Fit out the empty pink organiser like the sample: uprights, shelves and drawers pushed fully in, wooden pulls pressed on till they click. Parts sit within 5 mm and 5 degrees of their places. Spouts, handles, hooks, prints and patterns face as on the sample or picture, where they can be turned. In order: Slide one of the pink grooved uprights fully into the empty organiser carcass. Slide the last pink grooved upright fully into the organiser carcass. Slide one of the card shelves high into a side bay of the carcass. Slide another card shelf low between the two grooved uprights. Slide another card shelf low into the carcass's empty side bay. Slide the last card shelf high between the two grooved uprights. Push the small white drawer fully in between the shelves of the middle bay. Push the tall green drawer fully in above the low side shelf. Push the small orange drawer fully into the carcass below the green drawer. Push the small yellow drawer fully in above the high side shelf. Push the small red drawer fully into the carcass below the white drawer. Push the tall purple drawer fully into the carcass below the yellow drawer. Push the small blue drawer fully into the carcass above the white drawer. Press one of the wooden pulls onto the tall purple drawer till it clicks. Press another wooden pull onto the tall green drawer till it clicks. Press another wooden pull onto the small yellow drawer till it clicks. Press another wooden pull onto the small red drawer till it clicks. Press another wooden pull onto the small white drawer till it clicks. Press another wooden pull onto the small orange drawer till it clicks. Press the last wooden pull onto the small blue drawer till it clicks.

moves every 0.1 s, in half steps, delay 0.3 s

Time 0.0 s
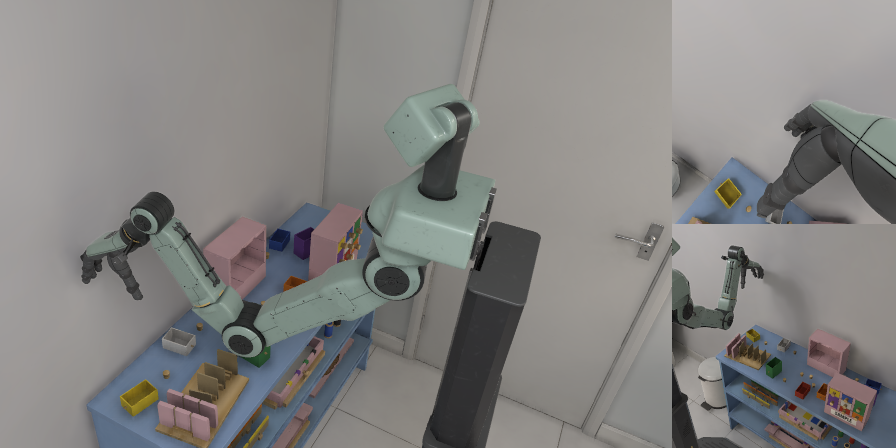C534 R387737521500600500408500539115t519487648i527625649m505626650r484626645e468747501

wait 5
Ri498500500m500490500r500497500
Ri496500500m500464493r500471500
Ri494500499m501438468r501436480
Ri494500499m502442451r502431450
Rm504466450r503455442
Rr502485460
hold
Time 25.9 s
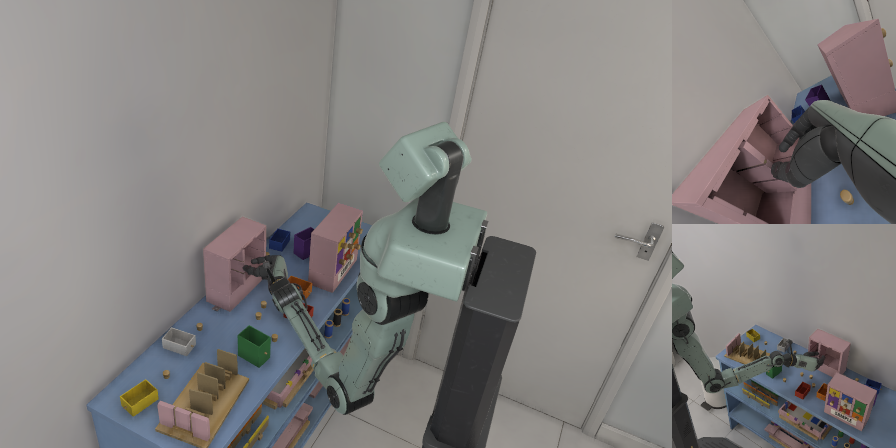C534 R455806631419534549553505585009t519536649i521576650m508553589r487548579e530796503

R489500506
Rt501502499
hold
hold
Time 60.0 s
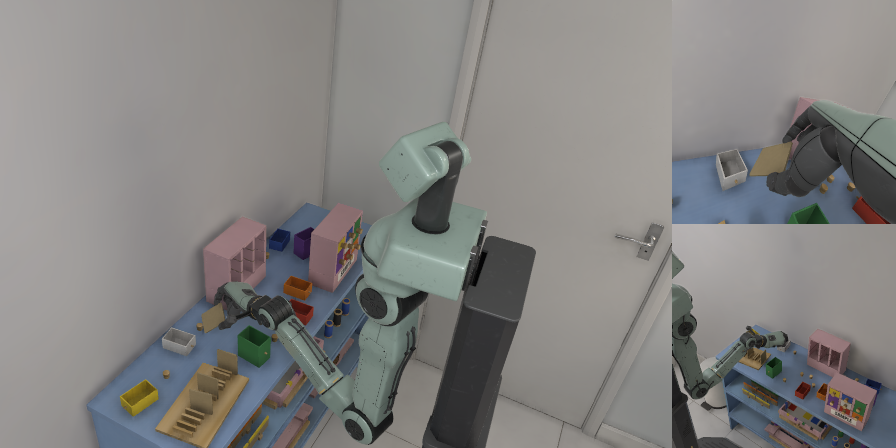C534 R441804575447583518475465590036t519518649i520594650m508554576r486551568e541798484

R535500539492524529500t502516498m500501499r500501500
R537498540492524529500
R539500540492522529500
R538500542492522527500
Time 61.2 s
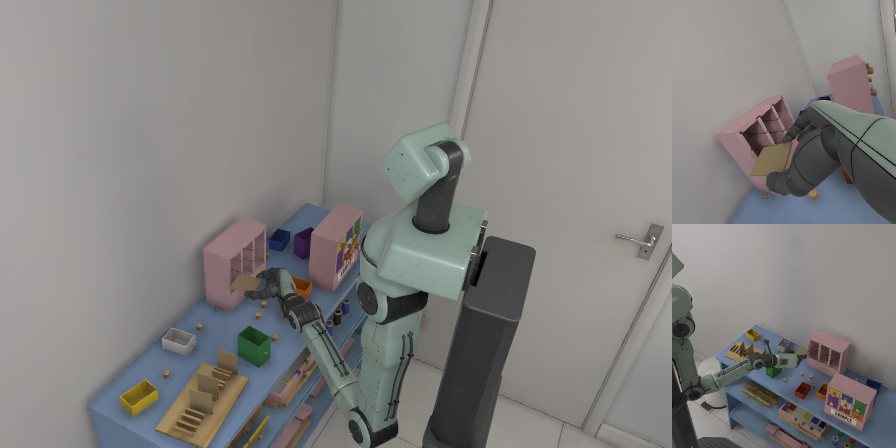C534 R463801605418542539539490592037t520518649i519594650m508555575r486552568e543798482

R496500514
R497500504
R500500500500500500500
hold
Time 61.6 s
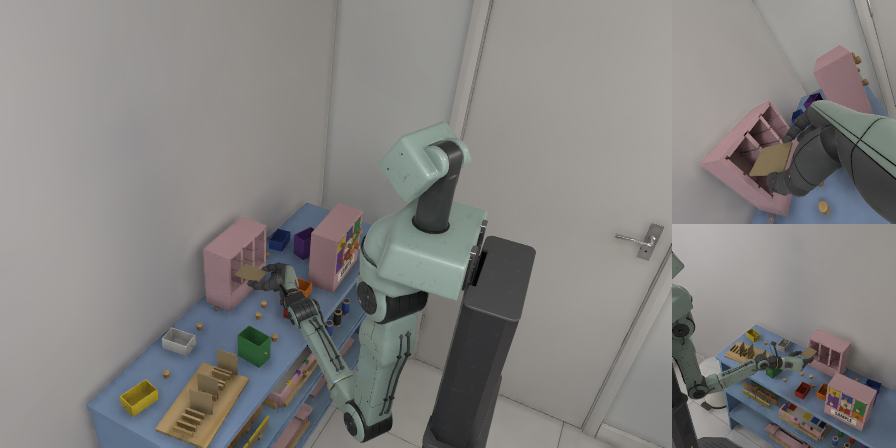C534 R463801612417534544546497589037t520518649i519594650m508555575r486552568e540798486

R500500500
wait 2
R498500500
R493500503
R491498505502500502500
R489498505
R489500505
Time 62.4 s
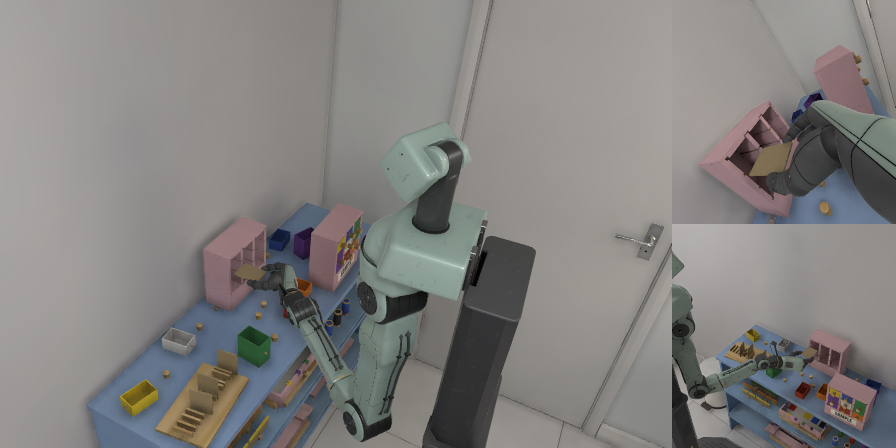C534 R463801612417534544546498589037t520518649i519594650m508555575r486552568e540798486

R489500505
R491500505
R491500505
R492500503
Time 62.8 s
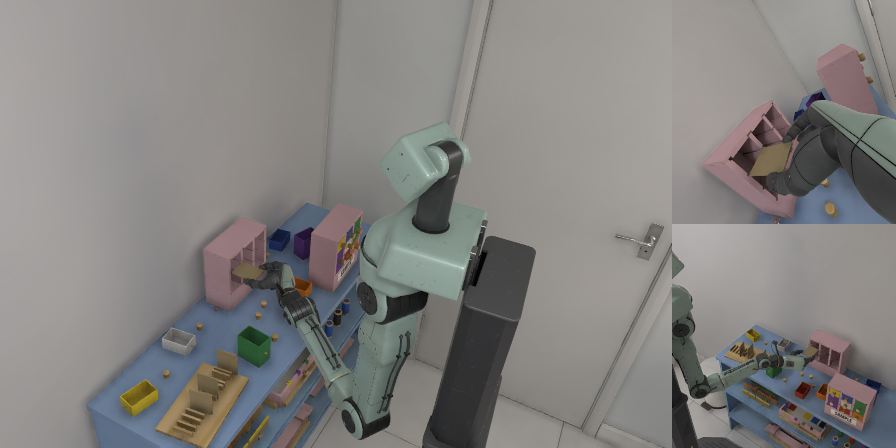C534 R460801614417533545546497589037t520518649i519594650m508555575r486552568e539798488

R491500505
R491500505
hold
R500500500
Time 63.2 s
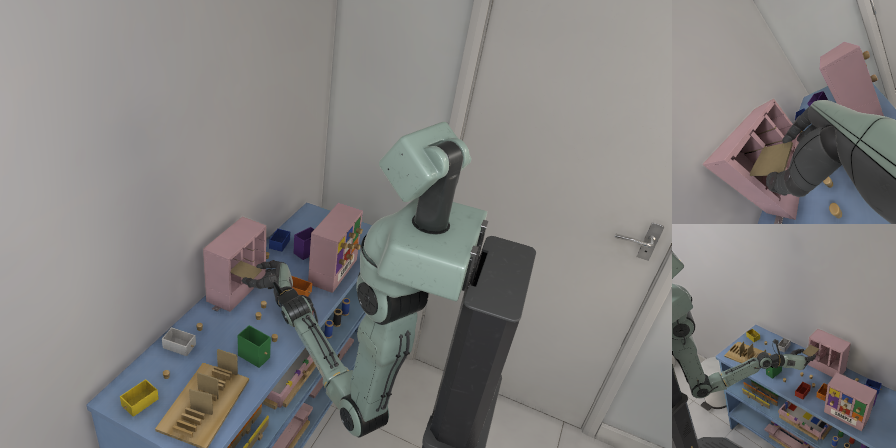C534 R459801615417533545546497589037t520518649i519594650m508555575r486552568e538798489

hold
hold
hold
hold
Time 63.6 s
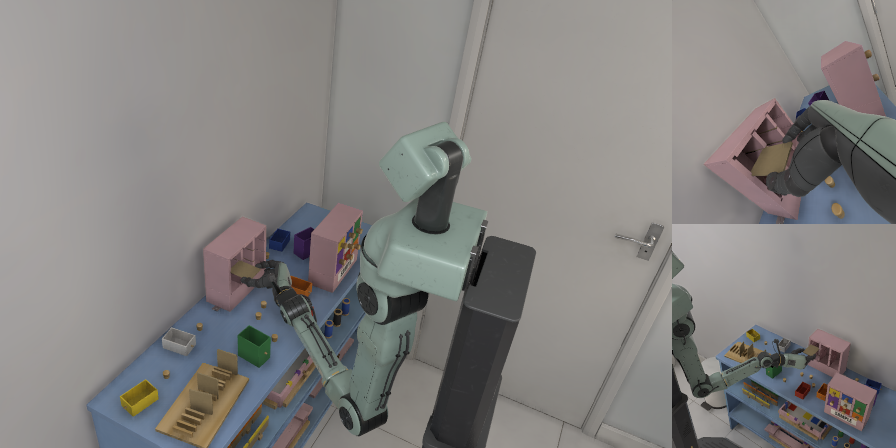C534 R458801615417533545546497589037t520518649i519594650m508555575r486552568e538798490

hold
R496500501
R489500505t501523496i502478497
R483500508t501525495i503476496
R476500513t502526495i504475495
R472500514i504474495
R472500514
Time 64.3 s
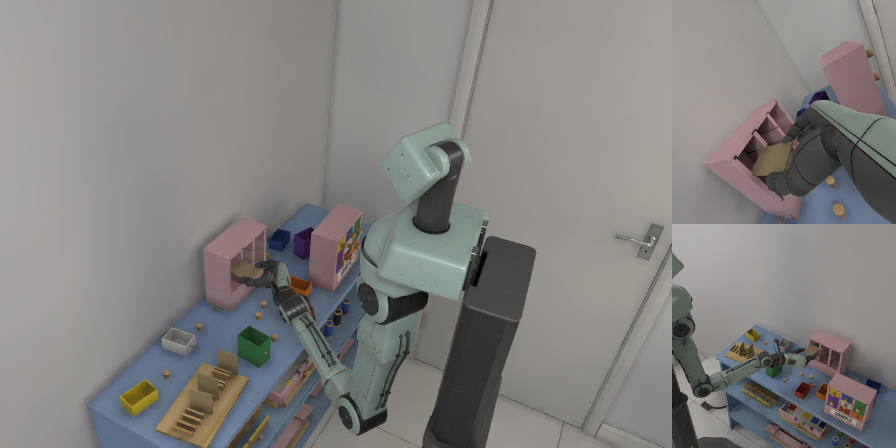C534 R457801616417533545546497588036t519519649i519594650m508555575r486552568e537798491

R474498512
R476500513
R478500511
R483500508
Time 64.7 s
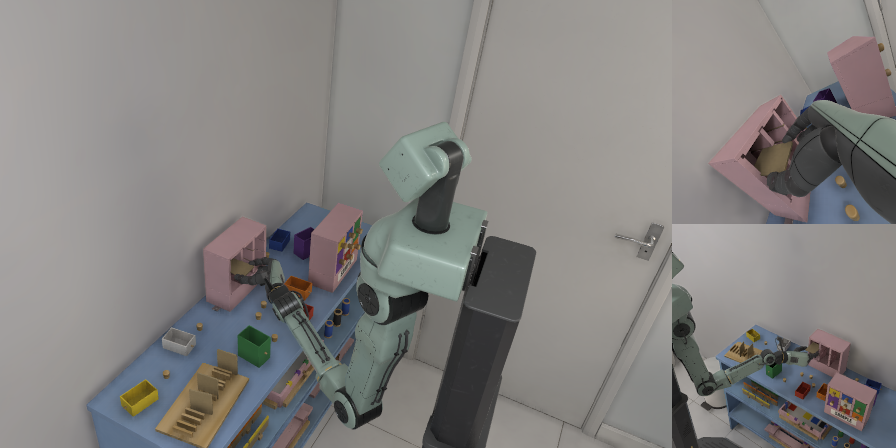C534 R451801618417533545546497589036t519519649i520594650m508555575r486552568e534797495

hold
hold
hold
Rt501513498i501487498
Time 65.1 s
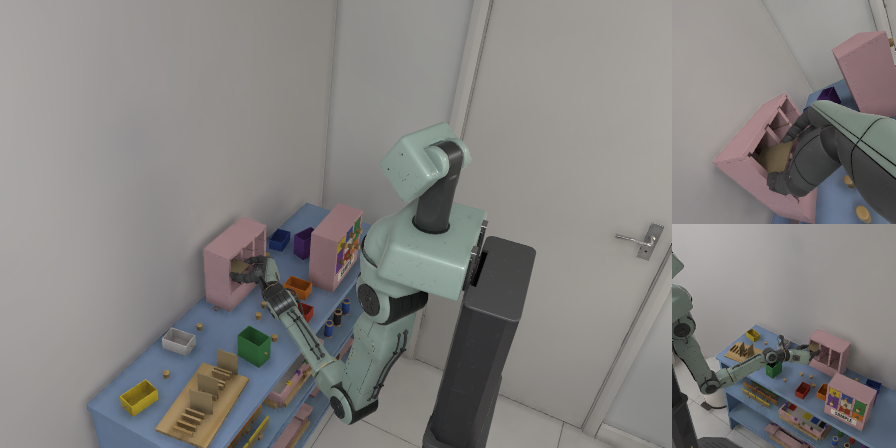C534 R449801620417533545546497589036t519519649i520594650m508555575r486552568e532797497

Rt500499500i500499500
Ri500501500
hold
Rt501500500i500501500
Rt500499500
Rt500495500i500504500m500500501r500500501
Rt500492500i500507500m500499506r500498505
Rt500495500i500505500m500498509r500499506
Ri500502500m500498509r500499506
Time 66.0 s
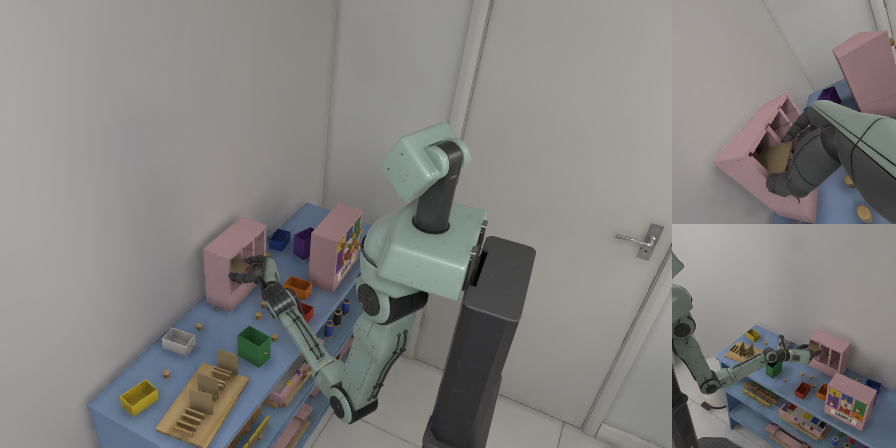C534 R448801620417533545546497589041t519516649i519597650m508555576r486552568e532797497

Ri500499500m500500507r500499506
Rm500500505r500498505
Rr500498504
Rm500500502
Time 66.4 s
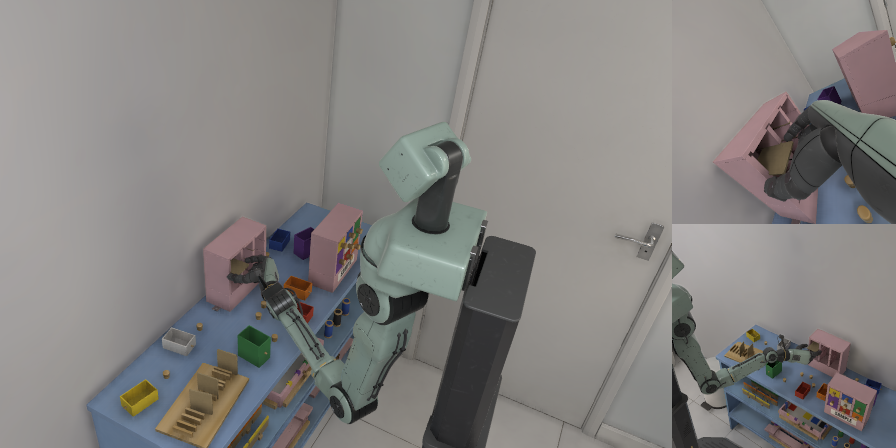C534 R448801620417533545546497589047t519511649i519602650m508552586r486550575e532797497

hold
Rr500500501
R502500498
R508500497
R517498492
R526500486
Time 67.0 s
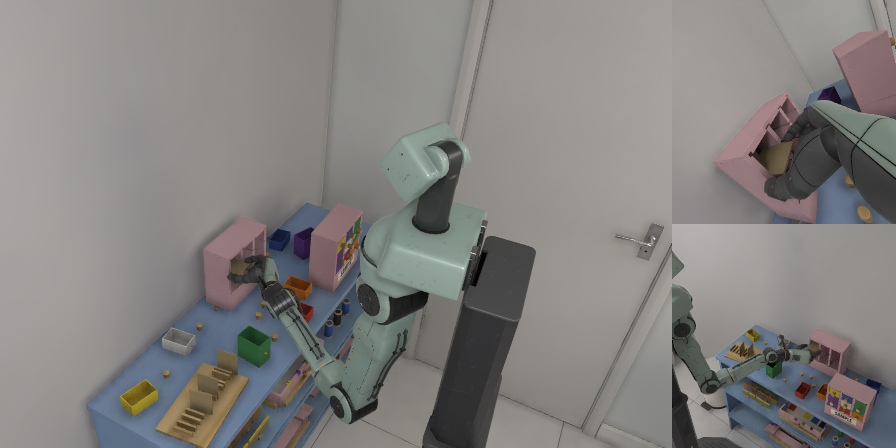C534 R448801620417533545546497589047t519511649i519601650m508553590r486548580e532797497

R527502478
R521500469
R507502463
R494502461
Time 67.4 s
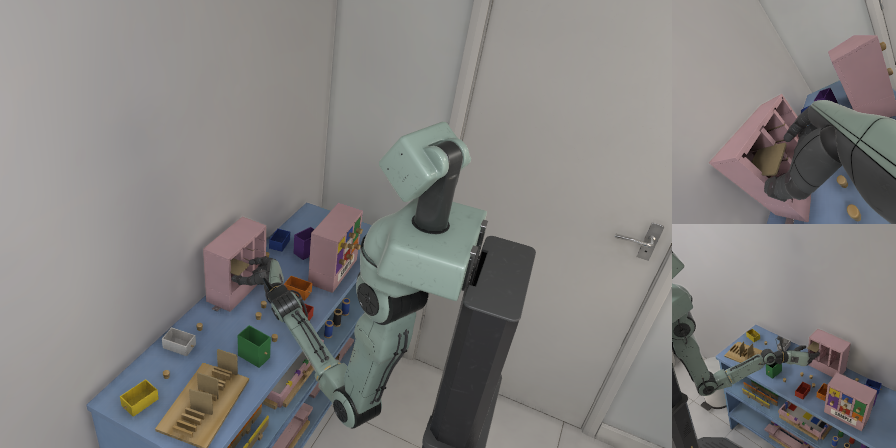C534 R454801616417533545546497589047t519511649i519601650m508553590r486548580e535798493

R481502467
R473504476
R469502489
R471500502
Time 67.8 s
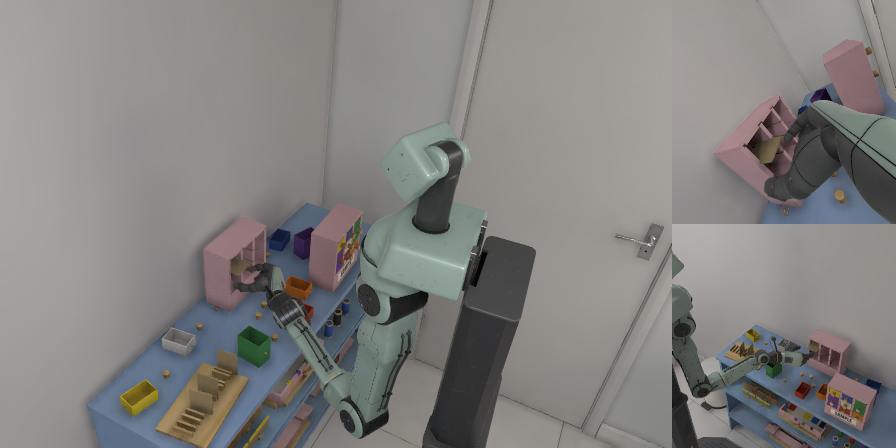C534 R453801609417533545547497588047t519511649i519601650m508553590r486548580e538798488

R474500510500498500500
R472500512
R472500512
R476502511i501498500
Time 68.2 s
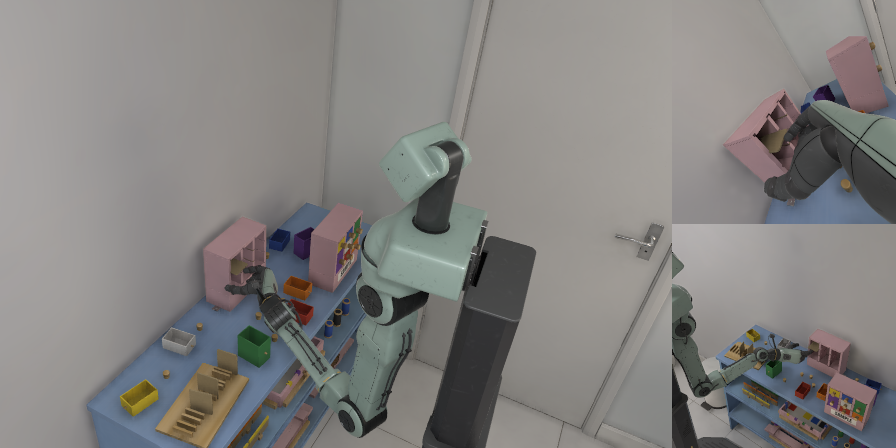C534 R447801608417533545547497588048t519511649i519603650m508553590r486548580e536798490

R482500510
R487500506i501497501
R492500503i501497501
Ri502497501
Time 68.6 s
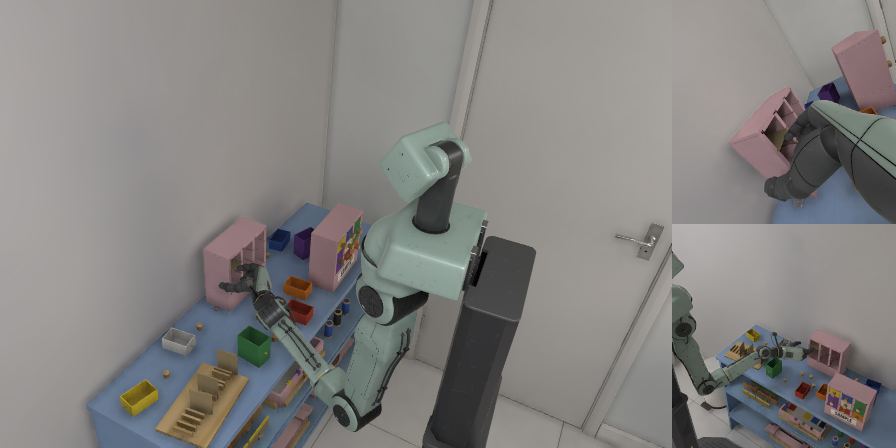C534 R443801611417533545547497588048t519511649i519603650m508553590r486548580e533798493

hold
Ri502497500
hold
R496500501t500499500i502498500
R500500498i502499500
R511500492
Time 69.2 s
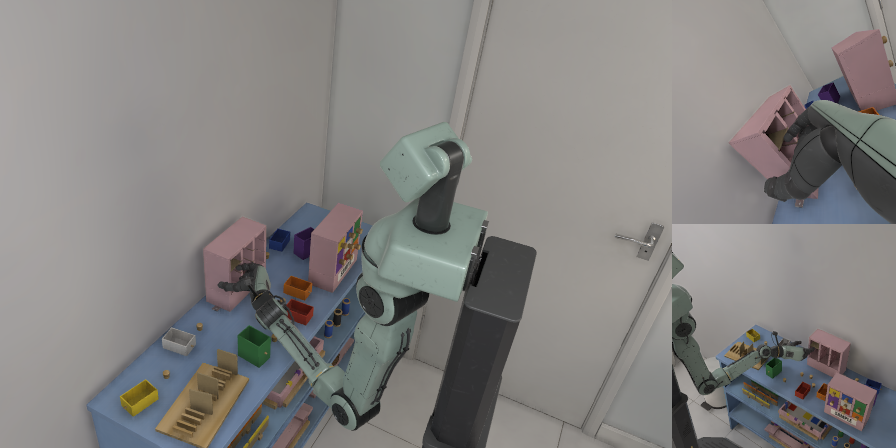C534 R443801611417533545547497588047t519511649i519602650m508553590r486548580e533798493

R529500484
R536500473503496494500i499501500
R530498460506490487500
R515498454509484479500i499502500
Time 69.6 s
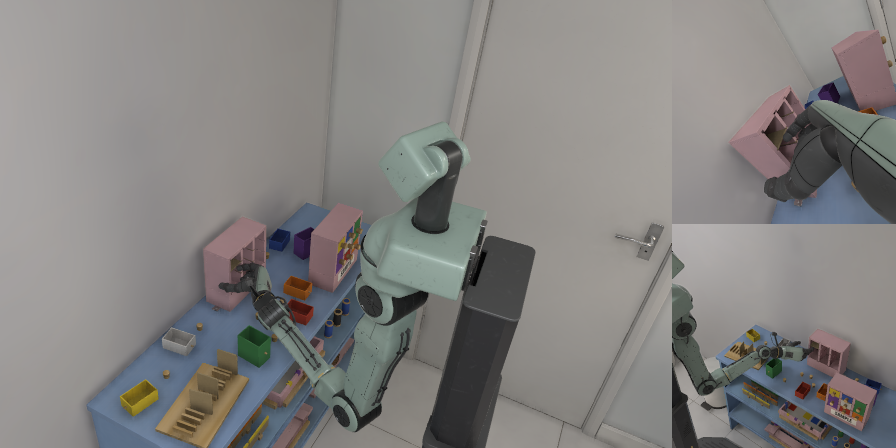C534 R445802609417533544546497589048t519510649i521601650m508553590r486548580e535798491

R501498452510480473500
R493500450510480473500
R491500452510480473500
R490500454510480473500
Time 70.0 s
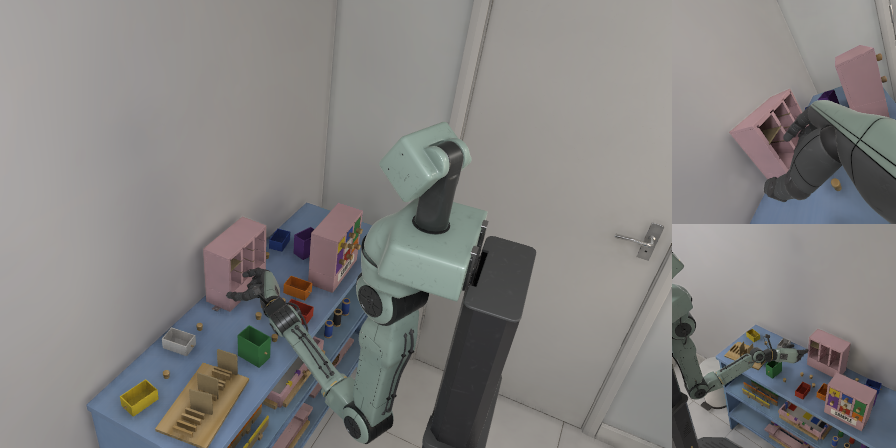C534 R449802599418544538535486593049t519510649i520603650m508553590r486548580e541798484

R488498454510478473500
R488500454510478473500
R488500454510480473500
R488500454510480473500
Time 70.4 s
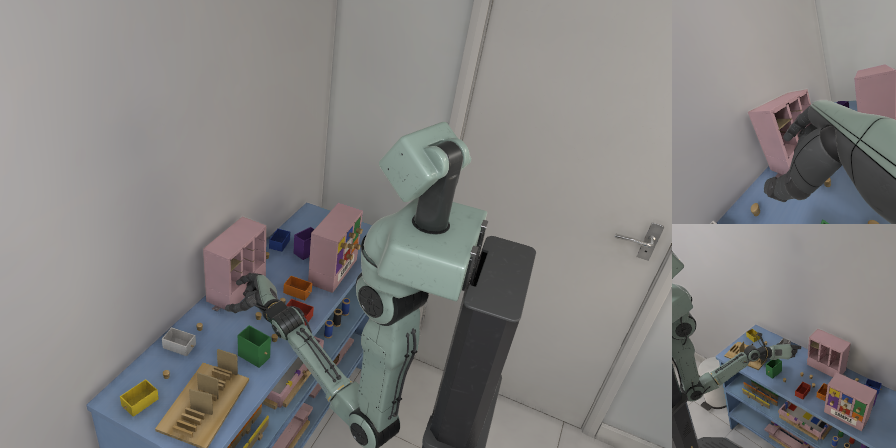C534 R447802588424558530516473595049t519510649i520603650m508553590r486548580e545798480

R488500456510478473500
R488500456510478473500
R488500456510478473500
R488500456510478473500
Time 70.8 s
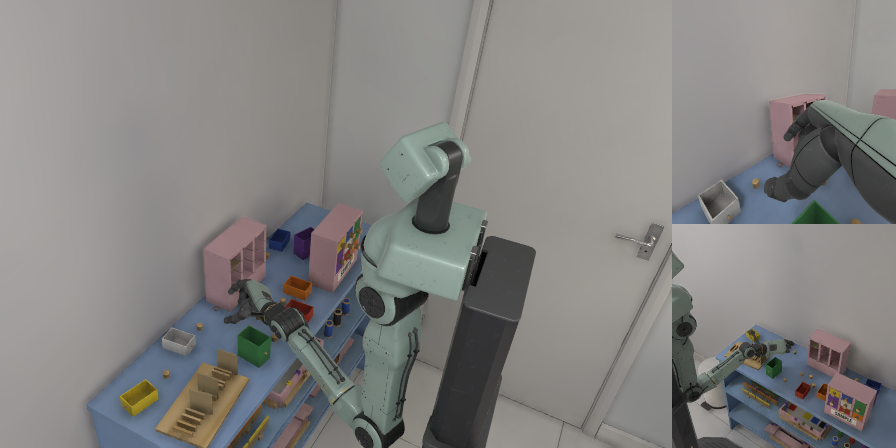C534 R445803578433571524495464593049t519510649i520603650m508553590r486548580e547798478

R488500458510478475500
R488500458510478475500
R490500458510478473500
R490502458508478473500
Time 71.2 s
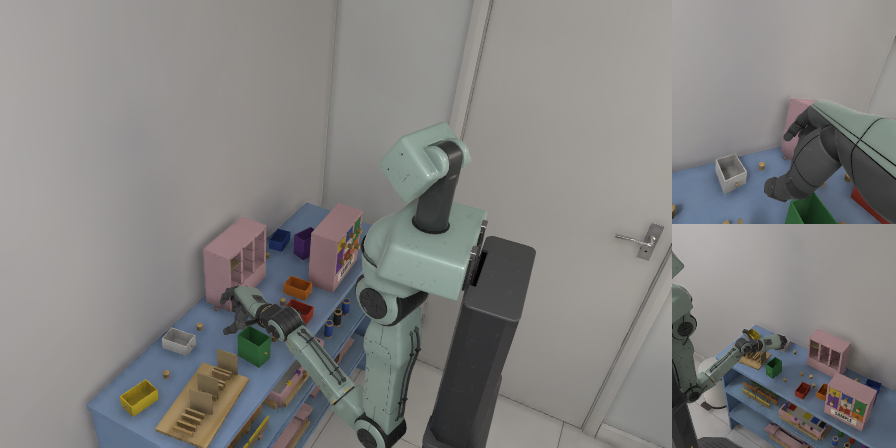C534 R443803568446582520472460587049t519510649i520603650m508553590r486548580e548798478

R488502458508476475500
R488502458510476475500
R490502456510478475500
R490502456508478473500
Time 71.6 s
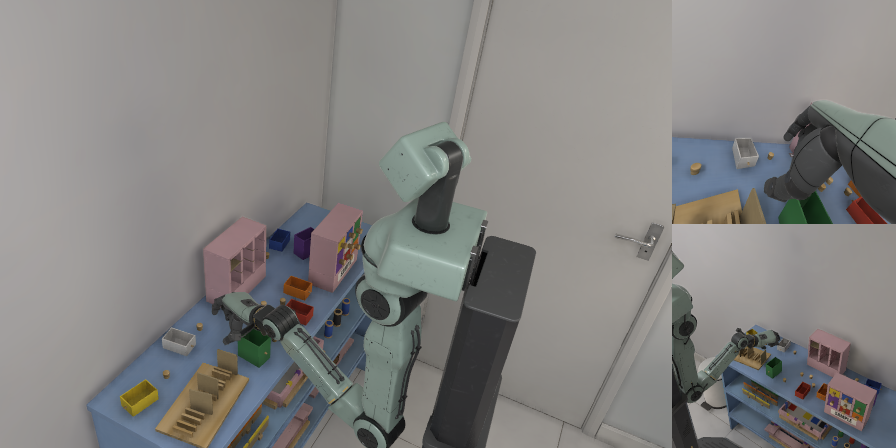C534 R441804558460590518450462578049t519510649i520603650m508553590r486548580e547798480

R490502458508478473500
R490502458510476475500
R492504458508476475500
R492502458508478475500
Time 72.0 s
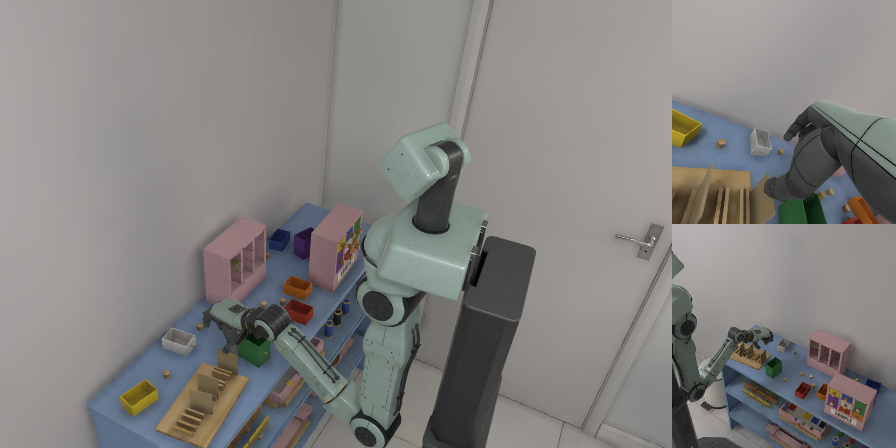C534 R440805549476595520431469565049t519510649i520603650m508553590r486548580e544798482

R490504456508478475500
R490506456508476473500
R490506458510476475500
R492508458510478475500
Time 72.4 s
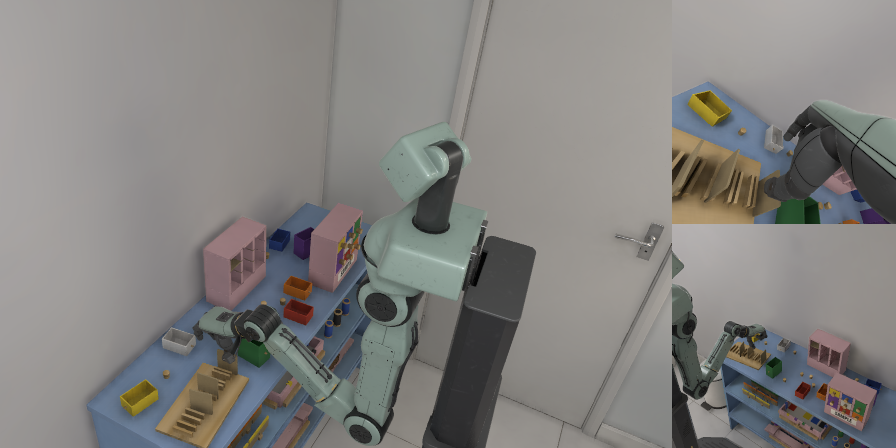C534 R439806539491597523416480550049t519510649i520603650m508553590r486548580e540798484

R492512458508480475500
R493512467505482480500
R495512477504488486500
R498510488501494492500
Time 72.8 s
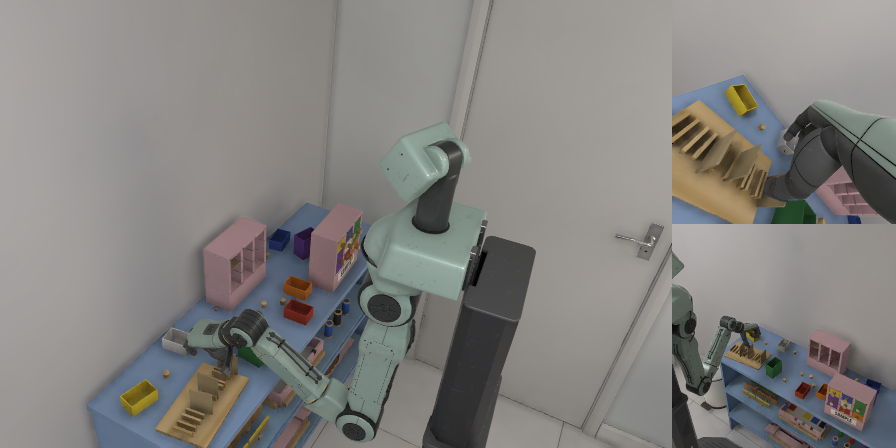C534 R437807530505595530406494533049t519510649i520603650m508553590r486548580e534798486

hold
hold
hold
hold
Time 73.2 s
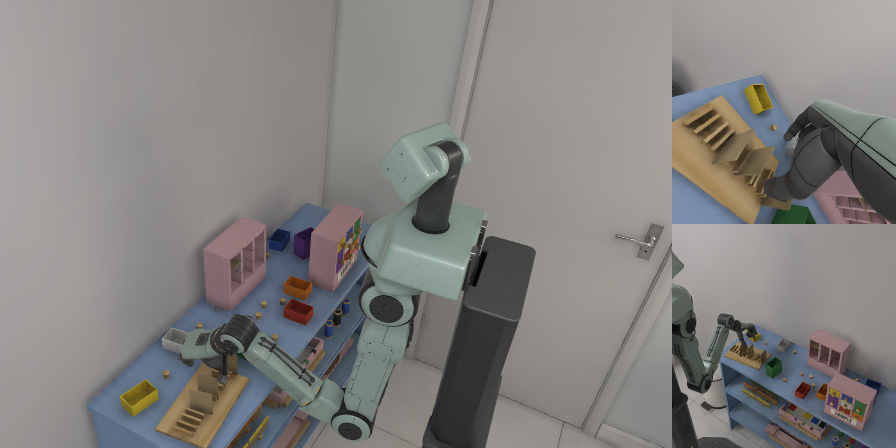C534 R437809527510594533404501527049t519510649i520603650m508553590r486548580e533798486

hold
R500508500
R500518500500502500500
R500530500500504500500
R500538500
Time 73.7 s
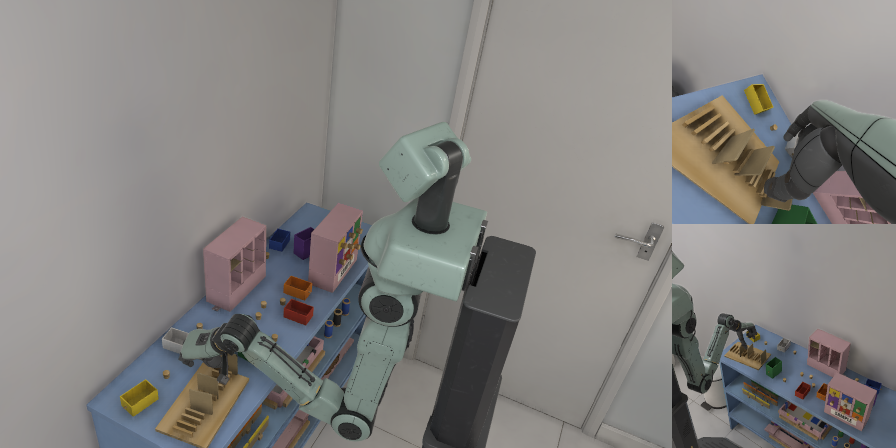C534 R437809527510594532404500527049t519510649i520603650m508553590r486548580e533798486

R500536498
R500530498
R500520500
R500512500
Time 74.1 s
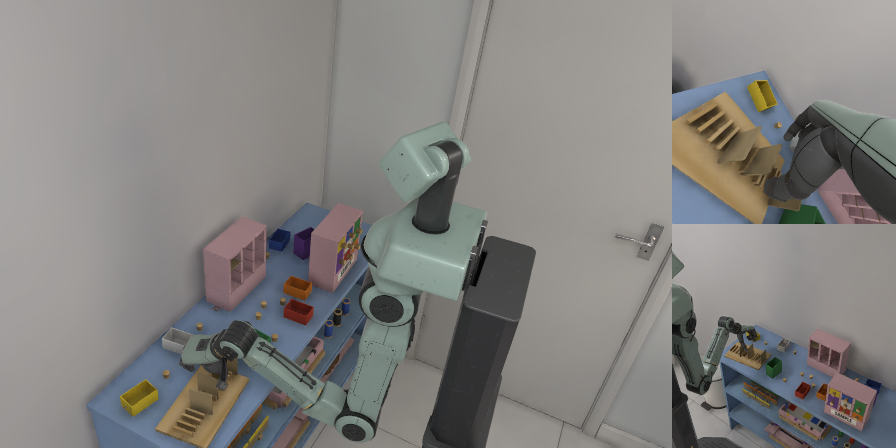C534 R437817527510594532404501529049t519510649i520603650m508553590r486548580e536798485

hold
hold
hold
Rt500504500i499497500
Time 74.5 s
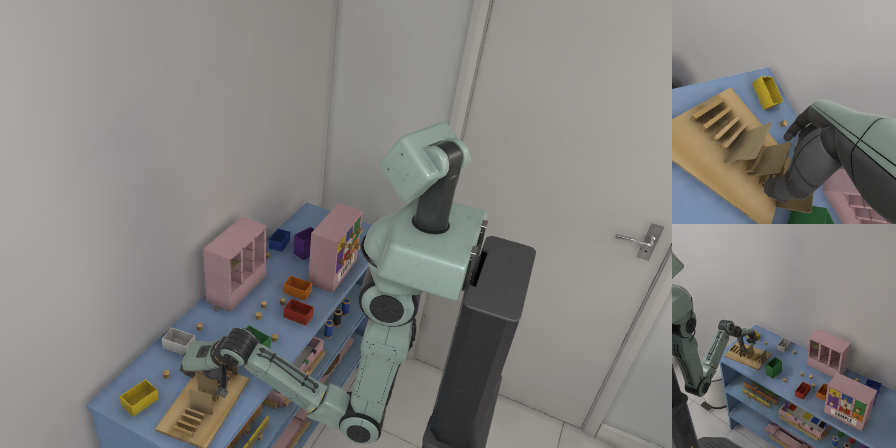C534 R437821527510594532404501529049t519510649i520603650m508553590r486548580e538798484

Rt500508500i499493500
Rt500511500i500490500
Rt500504500i500490500
Rt500499500i500499500
Rt501504500i501496500m500500499r500500499
Rt501512499i502491499m500500496r500500497
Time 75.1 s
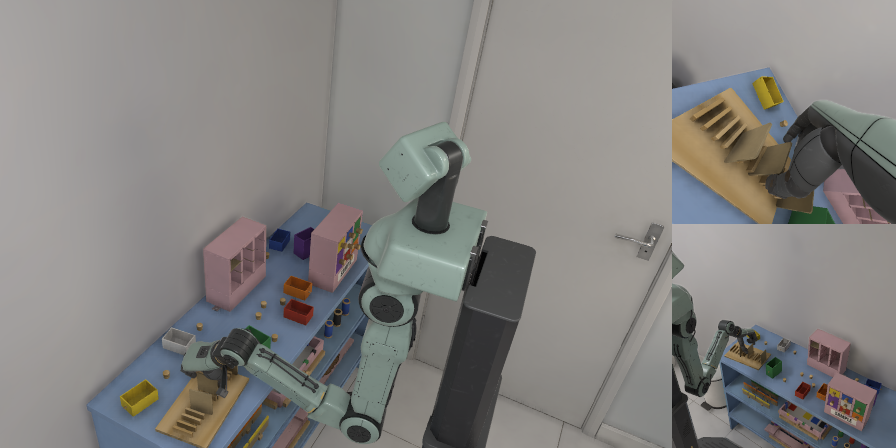C534 R437820527510594532404500529038t519517649i519596650m508553590r486548580e538798484

Rt501516498i502486498r500500496
Rm500500496
Rt501516498i501485498m500500496r500500496
Rm500500496
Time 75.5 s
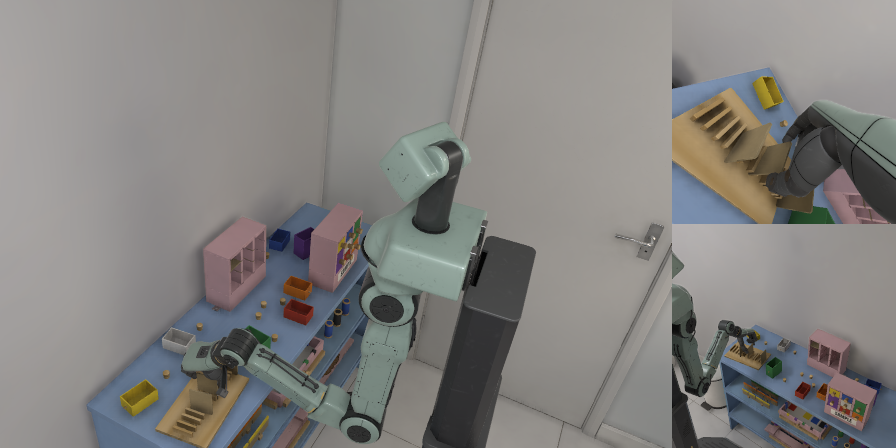C534 R437820527510594532404500529036t520518649i520594650m508553586r486548577e538798484

Rm500500496r500500497
Rm500500496r500501497
R500496500
R500490500m500500497r500501497
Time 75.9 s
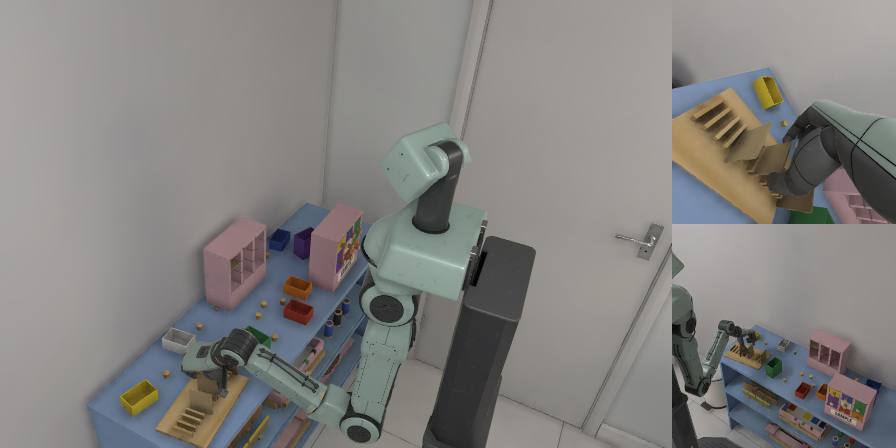C534 R437820527510594532404500529036t520518649i519594650m508553582r486548573e538798484

R500480500m500501497r500501497
R500466500
R499458510497504506500
R496456528494512513500r500502499
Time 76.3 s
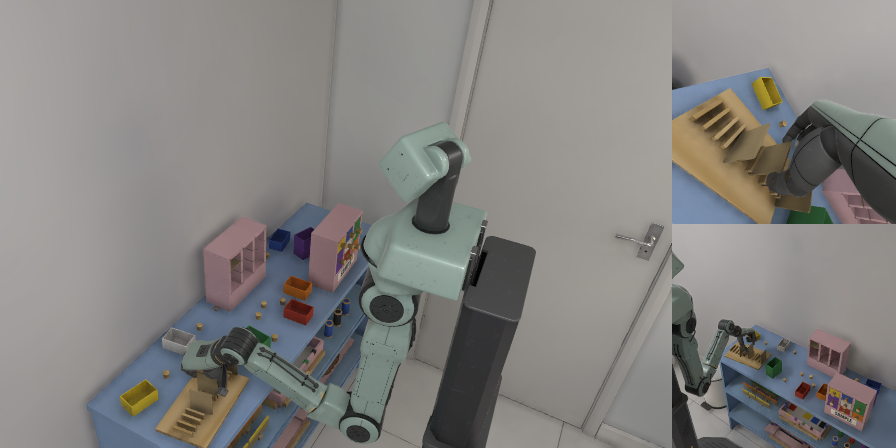C534 R437818527510594532404500529036t520518649i519594650m508553577r486550569e537798485

R498464542490518517500
R497474550487520520500
R496482554486522524500
R496486554486524524500
